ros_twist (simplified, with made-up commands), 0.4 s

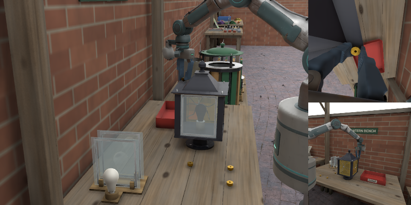R 641 -338 307, 0 -1 -100, 93 -37 1, 22. Base. Camera 166 1273 684, 35 -89 -29, -93 -36 -1

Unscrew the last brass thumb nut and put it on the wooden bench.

twist: {linear: {x: -0.003, y: 0.024, z: 0.001}, angular: {x: -0.02, y: -0.01, z: 2.19}}
gripper: {position: 0.018}
cmd_vel: {linear: {x: 0.000, y: 0.000}, angular: {z: 0.000}}
